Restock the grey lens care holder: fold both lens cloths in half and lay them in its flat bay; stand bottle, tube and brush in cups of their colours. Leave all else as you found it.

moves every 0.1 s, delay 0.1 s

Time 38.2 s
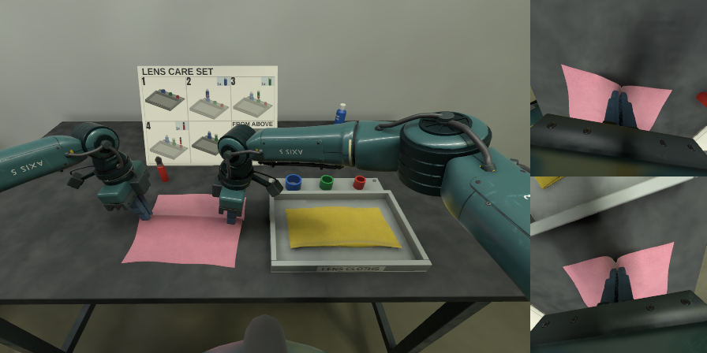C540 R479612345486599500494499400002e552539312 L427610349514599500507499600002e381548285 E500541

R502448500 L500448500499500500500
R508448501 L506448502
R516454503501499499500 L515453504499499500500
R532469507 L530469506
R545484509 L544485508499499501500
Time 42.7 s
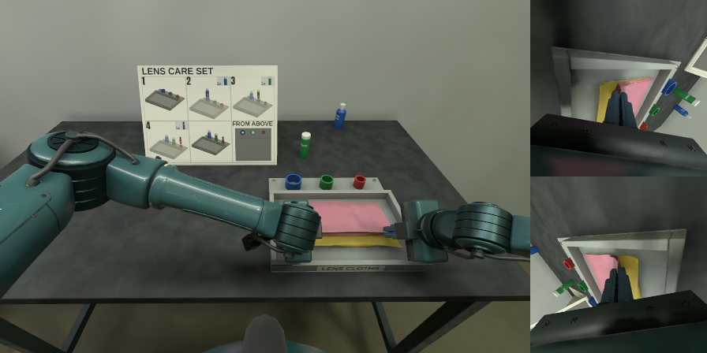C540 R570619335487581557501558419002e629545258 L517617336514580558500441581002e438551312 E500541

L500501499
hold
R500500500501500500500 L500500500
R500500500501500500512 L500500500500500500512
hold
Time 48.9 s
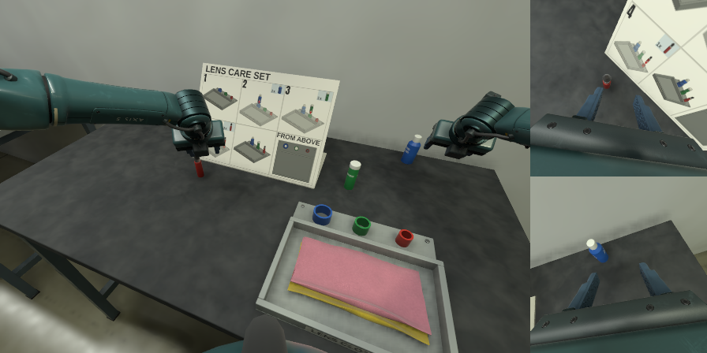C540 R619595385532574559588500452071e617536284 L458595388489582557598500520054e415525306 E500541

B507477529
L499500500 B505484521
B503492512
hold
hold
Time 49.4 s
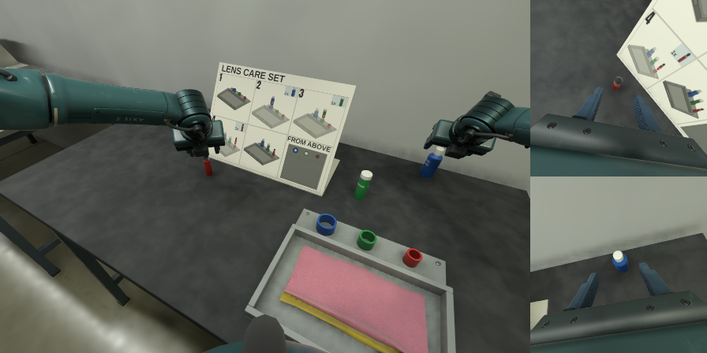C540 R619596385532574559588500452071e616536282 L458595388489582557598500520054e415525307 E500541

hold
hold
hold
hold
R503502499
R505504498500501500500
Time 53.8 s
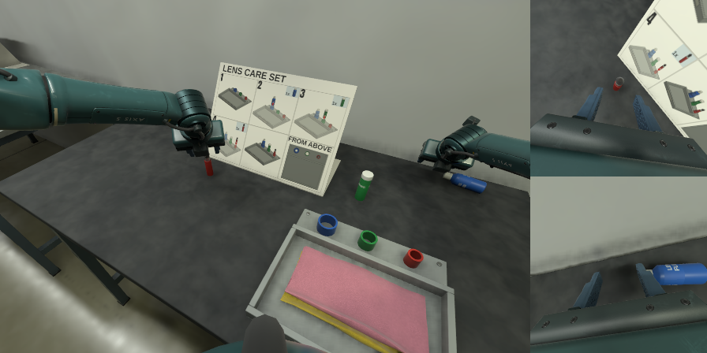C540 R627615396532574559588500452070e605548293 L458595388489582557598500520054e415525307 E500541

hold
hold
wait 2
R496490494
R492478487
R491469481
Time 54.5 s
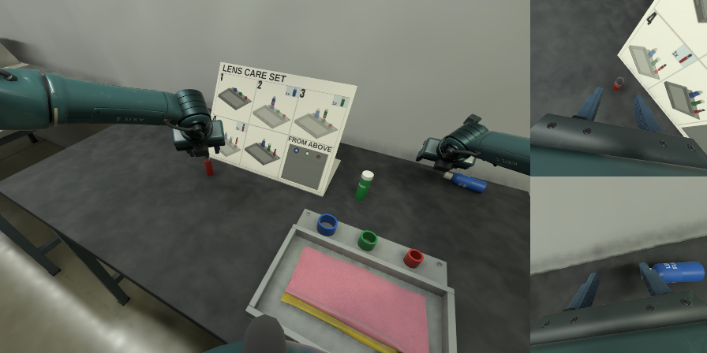C540 R625610393532574559588500452072e609544290 L458595388489582557598500520054e415525307 E500541

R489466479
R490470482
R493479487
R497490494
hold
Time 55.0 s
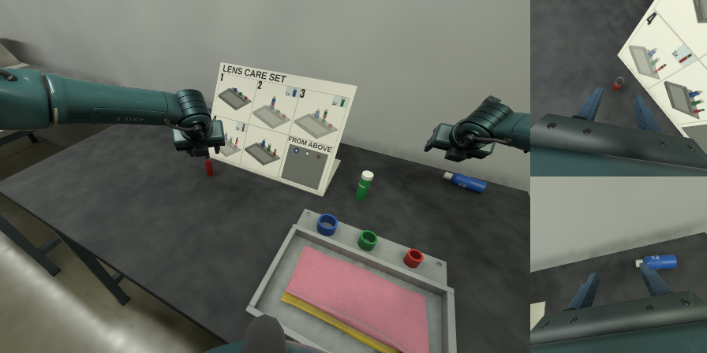C540 R620597385532574559588500452072e617537282 L458595388489582557598500520054e415525307 E500541

hold
hold
hold
R509505499500501500507
R519511498500503500520
R529516496500504500500
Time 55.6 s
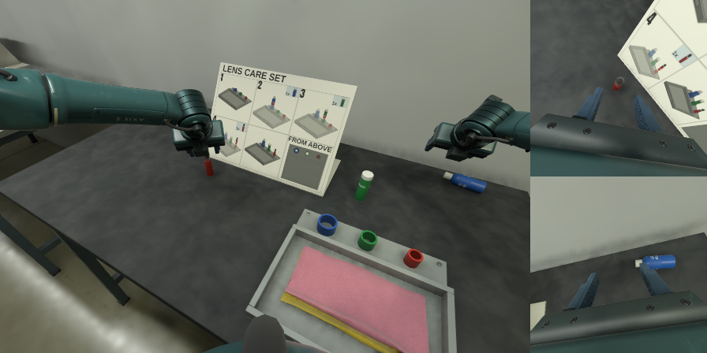C540 R623599385533574558587500451078e617538282 L458595388489582557598500520054e415525307 E500541

R534518496500505500521
R536520495500505500500
R534519496500505500509
R528515497500504500500
R518510498500502500500
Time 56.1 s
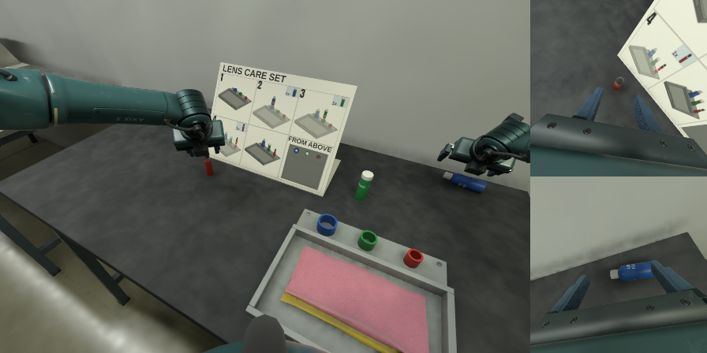C540 R641609383538574555582500443110e617543282 L458595388489582557598500520054e415525307 E500541

R509505499
R502501500500501500500
hold
hold
hold
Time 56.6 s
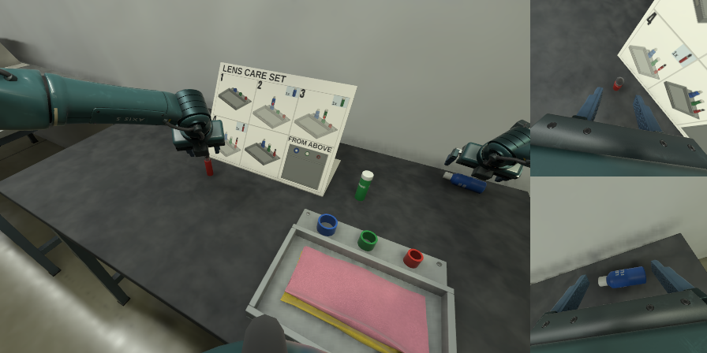C540 R645610382539574554581500442110e616544282 L458595388489582557598500520054e415525307 E500541

R501509502500501500500
R502519504500503499500
R502522504
R501519502500501500500e492508509
R500517500e494507507
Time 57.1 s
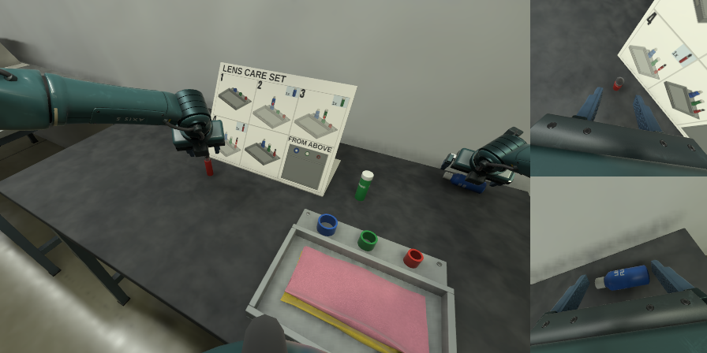C540 R645618383541574553579500439110e612548286 L458595388489582557598500520054e415525307 E500541

R500515500e494506506
R500509500e497505503
hold
hold
R500500500500500500476
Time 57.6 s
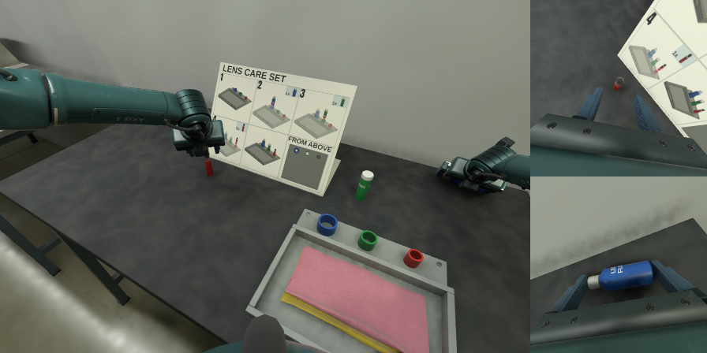C540 R645623384541574553579500439110e611550287 L458595388489582557598500520054e415525307 E500541

hold
hold
hold
hold
hold
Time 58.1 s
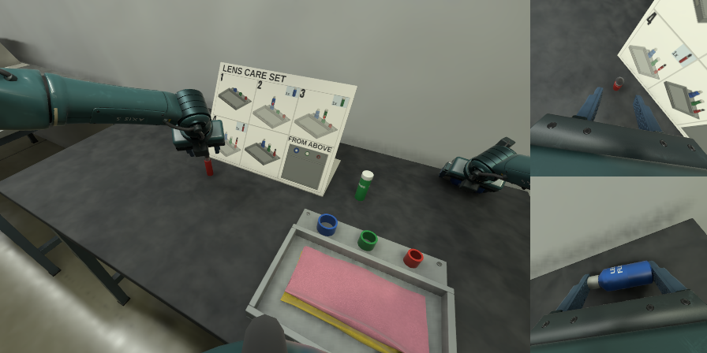C540 R645623384541574553579500439097e611550288 L458595388489582557598500520054e415525307 E500541

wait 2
R500488499499503502500
R499477497499507504500
R496476489500511505500
R493482480500514507500
R492489473500516508500
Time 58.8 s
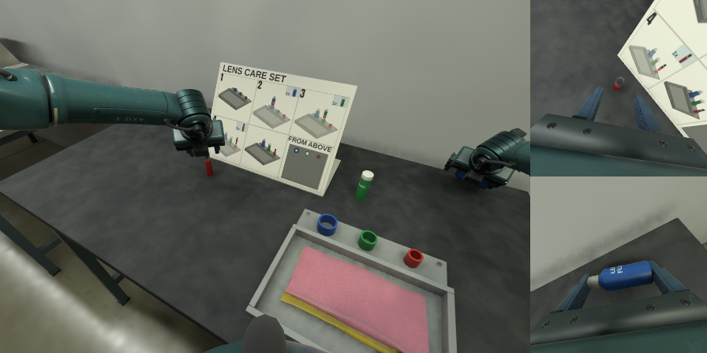C540 R644614379543578546569505428097e615544284 L458595388489582557598500520054e415525307 E500541

R490496470499516508500
R488499469499516508500
R488499469499517509500
R488500468499517509500
R488500467500517509500
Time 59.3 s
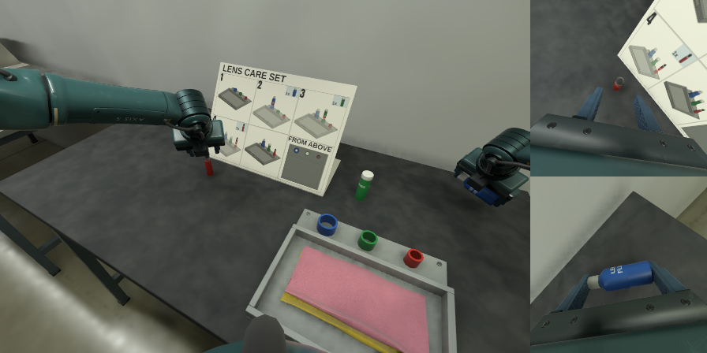C540 R637612362542585532542513410097e622541274 L458595388489582557598500520054e415525307 E500541

R487500467500517509500
R487500468499516509500
R487500468499516509500
R487500467499517508500
R487500468499517508500
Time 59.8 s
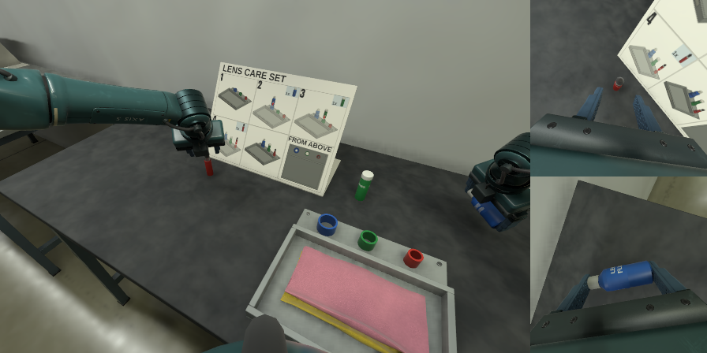C540 R630612344537591520509517402097e627540264 L458595388489582557598500520054e415525307 E500541

R487500468499517509500
R487500468499516509500
R486500468499516509500
R486499468499516509500
R487499469499516508500
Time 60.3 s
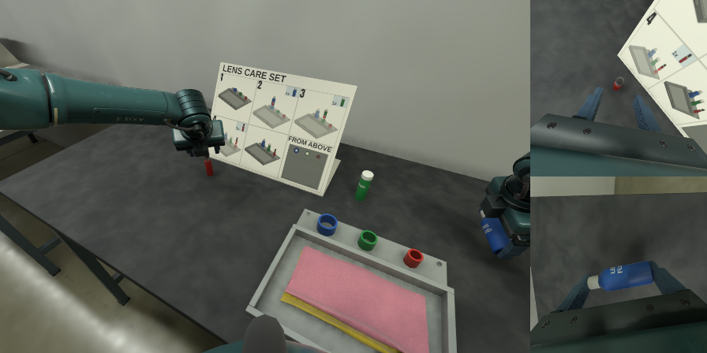C540 R622612327526596509476515404097e630540253 L458595388489582557598500520054e415525307 E500541

R486500469499517508500
R486500469500516509500
R486499469500516509500
R487499470499516508500
R487501472499516508500
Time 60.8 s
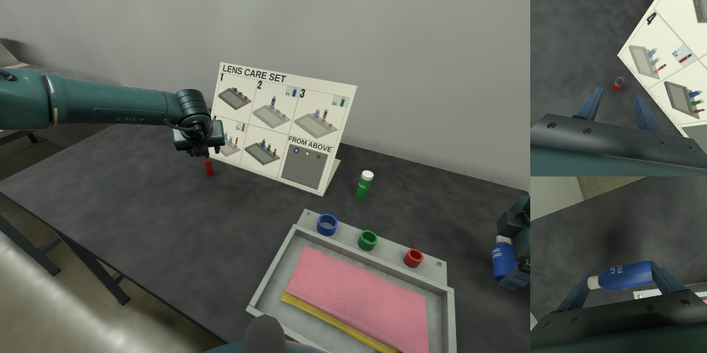C540 R614611310512599502445509417097e632541240 L458595388489582557598500520054e415525307 E500541

R489504476499515508500
R492510482499513507500
R494516487500510506500
R496520493500507504500
R498519497500505503500
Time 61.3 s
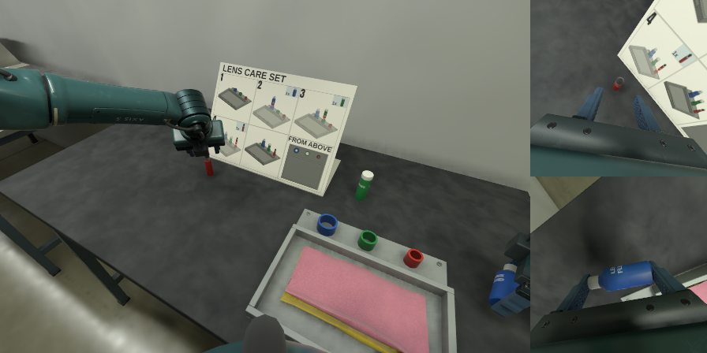C540 R610618301501600500428501431097e633541233 L458595388489582557598500520054e415525307 E500541

R499512500
R500504500500501500500
hold
hold
hold
R500502500
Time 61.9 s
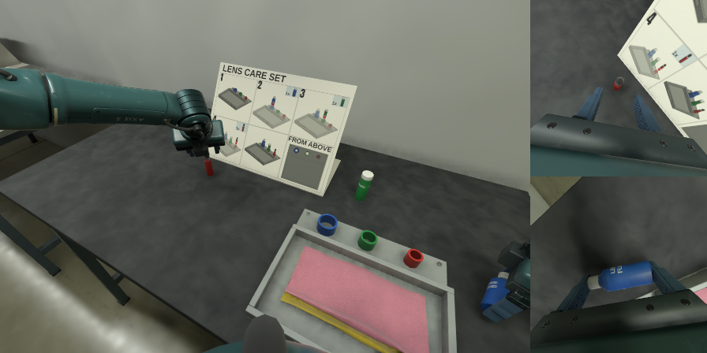C540 R610621300500600500426500433097e633541233 L458595388489582557598500520054e415525307 E500541

R500504500
R500505500
R500505501
R500506500
R500505500
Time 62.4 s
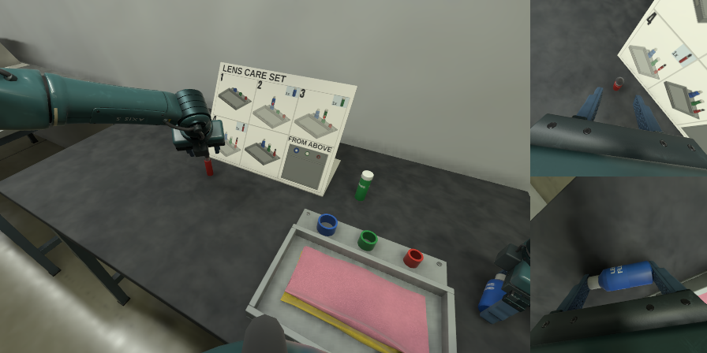C540 R610624301500600500426500433097e633541235 L458595388489582557598500520054e415525307 E500541

R500500500
hold
hold
hold
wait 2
R500500500500500500513
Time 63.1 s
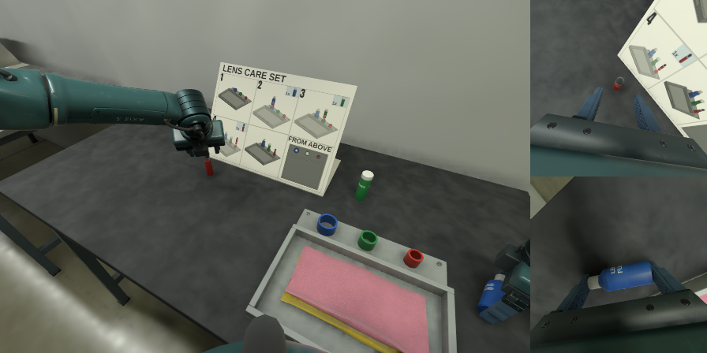C540 R610624301500600500426500433097e633541234 L458595388489582557598500520054e415525307 E500541

hold
hold
hold
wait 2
R500488500
R500476500500499501495
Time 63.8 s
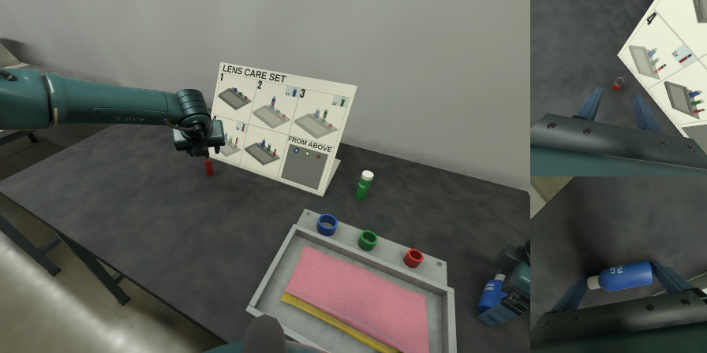C540 R610623300500600500426500433110e633541234 L458595388489582557598500520054e415525307 E500541

R500472500500496502500
R501475501500493504489
R501484503500488506500
R501493503500485508489
R501497502500484509500
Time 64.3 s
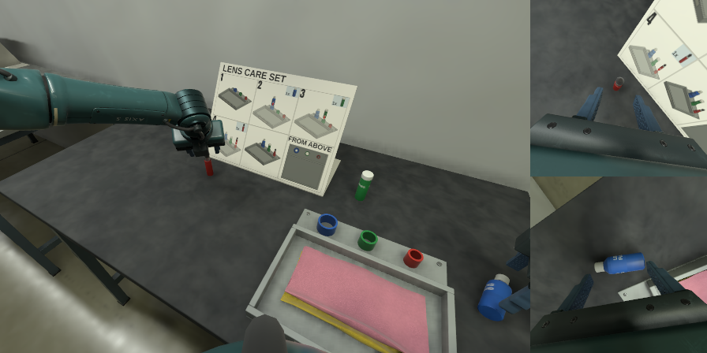C540 R610611301492600500436495423090e632541230 L458595388489582557598500520054e415525307 E500541

R501497502500484509490
R501497502500484508500
R502497503500483508495
R502497502500483509500
R501497502500484509500
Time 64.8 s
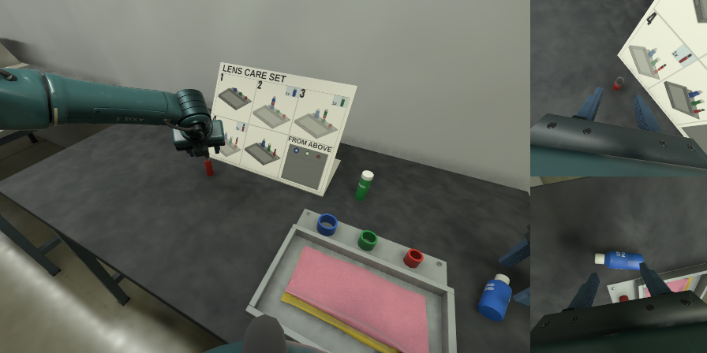C540 R611609303476597495465487407071e633541233 L458595388489582557598500520054e415525307 E500541

R501498502501484508500
R502498502501484508500
R502497501500483509500
R502497502500483509500
R501497502500484508500
